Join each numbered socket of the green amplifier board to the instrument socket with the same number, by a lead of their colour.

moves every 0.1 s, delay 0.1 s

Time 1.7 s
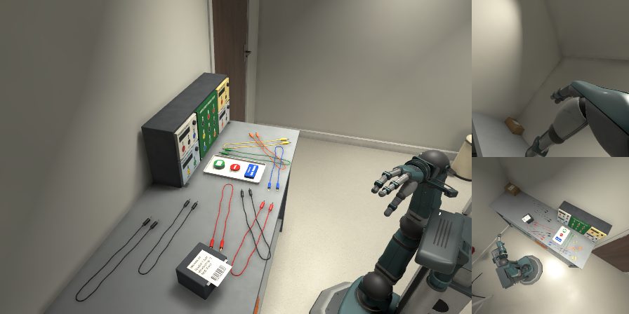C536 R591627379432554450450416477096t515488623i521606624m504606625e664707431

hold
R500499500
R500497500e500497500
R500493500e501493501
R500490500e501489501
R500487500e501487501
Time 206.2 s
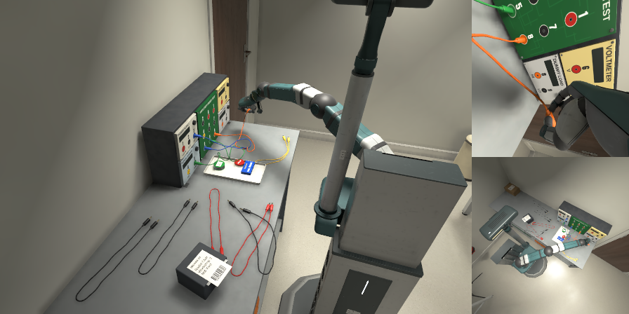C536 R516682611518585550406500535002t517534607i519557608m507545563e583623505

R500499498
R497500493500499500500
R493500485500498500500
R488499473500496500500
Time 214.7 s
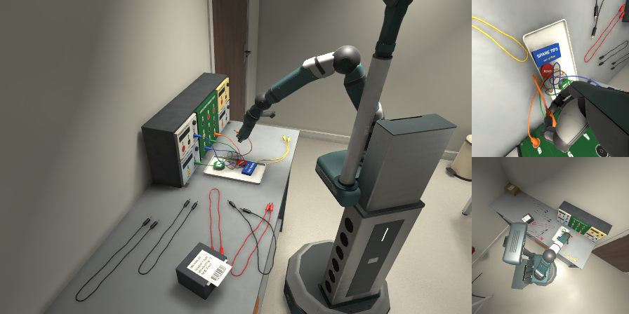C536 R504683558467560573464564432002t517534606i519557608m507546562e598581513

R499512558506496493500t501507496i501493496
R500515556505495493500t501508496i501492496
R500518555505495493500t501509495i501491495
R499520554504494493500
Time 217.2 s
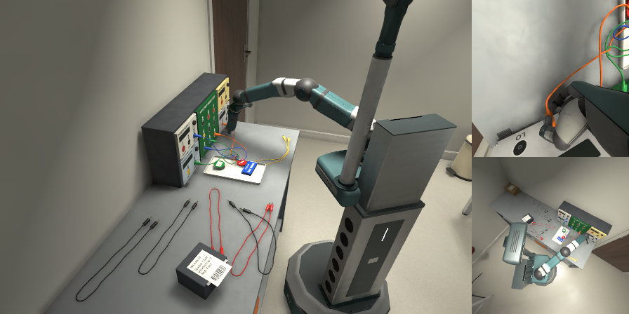C536 R488704612467557575489577437002t518534606i519557608m507546562e574622543

hold
hold
R497500501t500505497i501495497
R494500502t500507496i501493496
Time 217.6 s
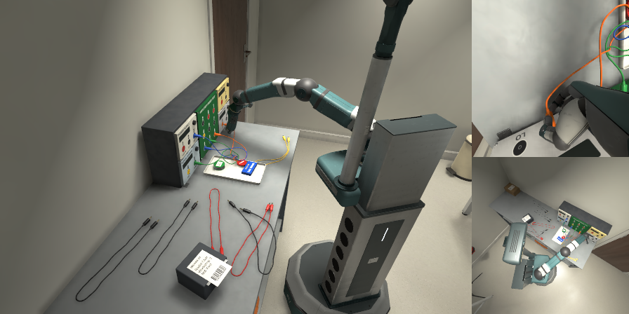C536 R487704612467557575489577437002t518534606i519557608m507546562e574622543

R492500503t500508496i501492496
R492500503t500510495i502490495
Rt500512494i502489494
Rt500513493i502487493
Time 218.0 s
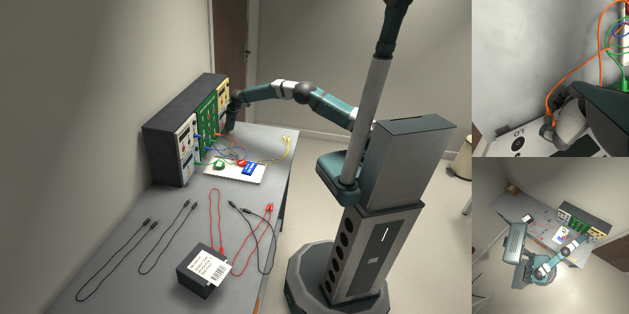C536 R485704613467557575489577437002t518534606i519557607m507546562e572626544

Rt501515492i503486492
Rt501516491i503484491
Ri501485490
hold
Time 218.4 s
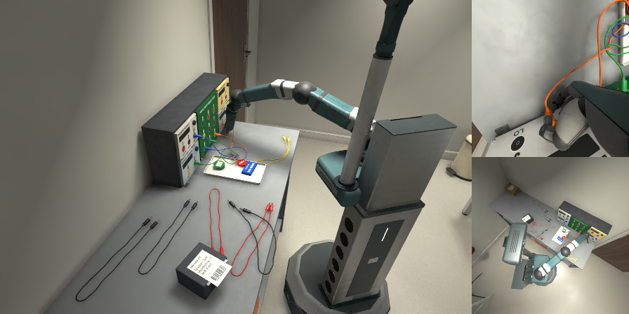C536 R485704613467557575489577437002t518534606i518557608m507546562e572626544

hold
Rt501514492i503486491
Rt500511494i502490494
Rt500504498i501496498
Rt500499500i500501500
Rt500496501i499503500
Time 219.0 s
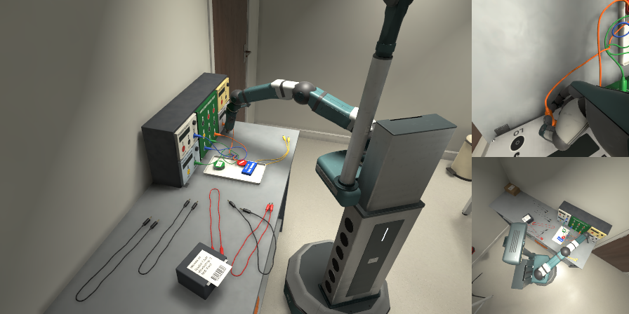C536 R485704613467557575489577437002t519534606i519557608m507546562e572626544

Rt500494501i499505500
Rt499494502i499507500m500499505
Rt499499500m500499506
Rt499501499i499503500
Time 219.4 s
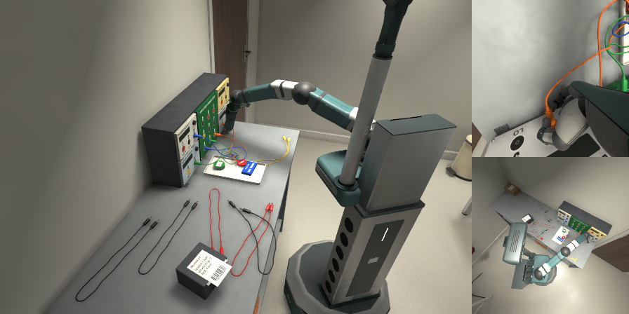C536 R484704613467557575489577437010t519528607i518562608m507545563e572626544

Rm500500506
R502500499i500499500m500500505
R505500499m500499505
R509500498
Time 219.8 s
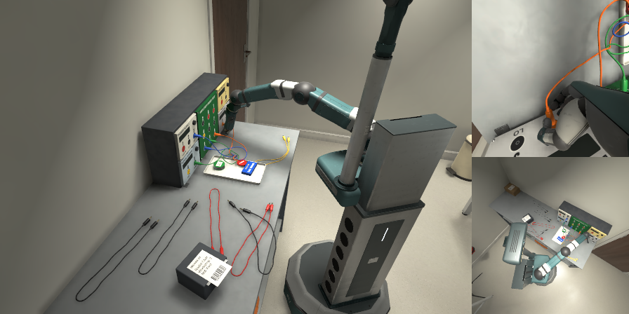C536 R485704613467557575489577437010t518529606i517565608m507544571e572626544

R510500497
R507500498
R505501499
hold
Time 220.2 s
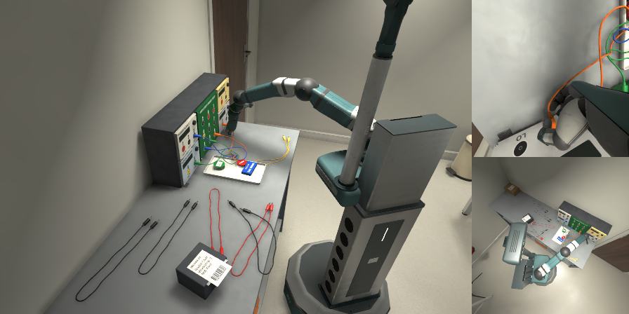C536 R488704612467557576489577437009t518529606i518564608m507543574e574621543

hold
hold
Rt500505500i501495500
hold
Ri501495500
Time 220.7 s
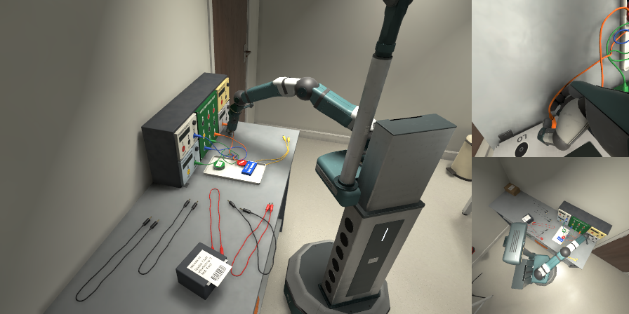C536 R489705612467557576489577437008t518530606i518563608m507543574e574621543

Ri500495500
Rt500501500i500495500
Rt500497500i500495500
Ri501495500
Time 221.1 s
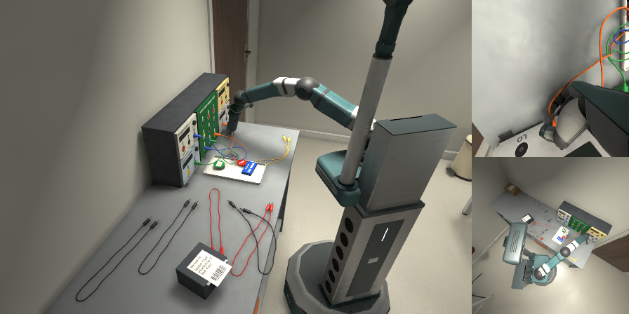C536 R489705612467557576489577437000t518534606i518557608m507543574e574621543

Ri501495499
Rt500499500i500499500
Rt500504499i500498498
Rt501508497i501494496m500500497
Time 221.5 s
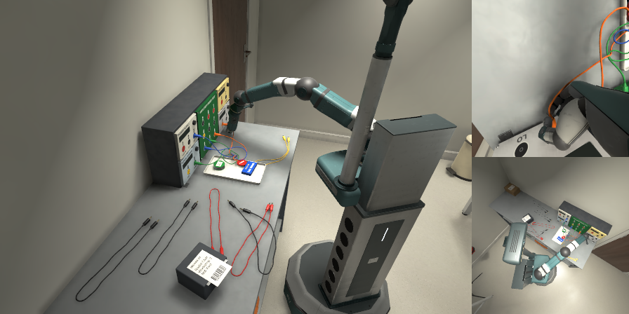C536 R489705612467557576489577437001t518532606i519552608m507543574e574621543

Rt501512495i502491494
Rm500500497
Ri502491495m500500497
R500499500t501509496m500500497
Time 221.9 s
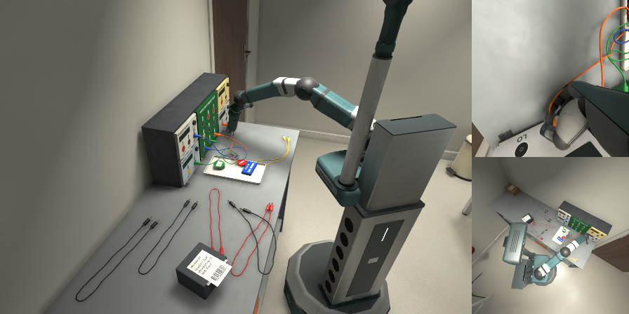C536 R489705612467557576489577437000t518536605i519551607m507543571e574621543

R499499500m500500497
R497499501t501510495i502491494m500500497
R495500502i502490494m500500497
R492499502t501511495m500500497
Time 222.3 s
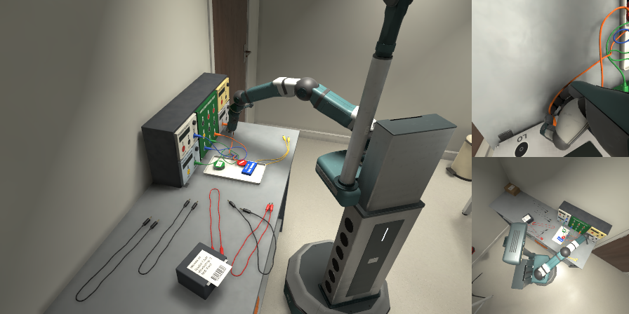C536 R489705612467557575489577437000t518536605i519550607m507544567e574621543

R490499503m500500497
R489499502m500501498
R490499502
hold
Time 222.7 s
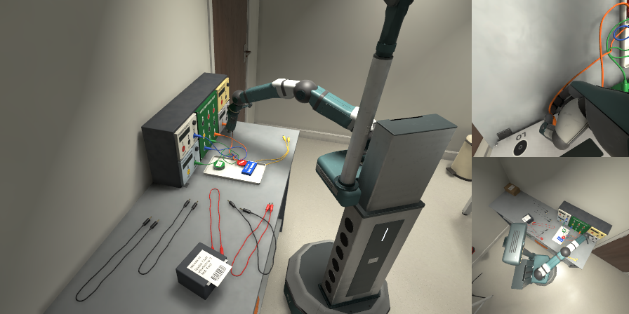C536 R487705613468557575489577437000t520536605i520550606m507544564e573624543

hold
R493499501t499510496m500501499
R495499501t499506498i501496497m500500502
R497499501t498499500i499506500m499499507
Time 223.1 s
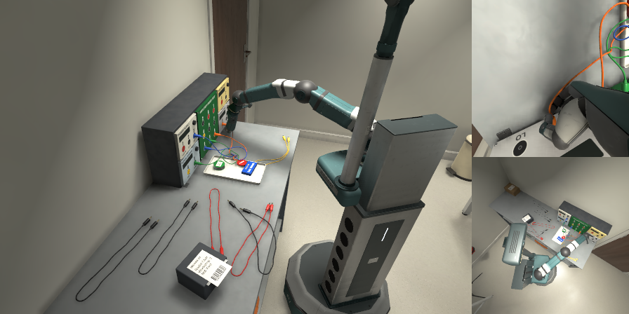C536 R487705613467557575489577437000t520536605i520550606m507545563e573624543

R499500500t498493503i498513501m499499508
R501500500t497492504i498514502
R504499499t496492504i497512502m500500505
R508493496t496495500i499504500
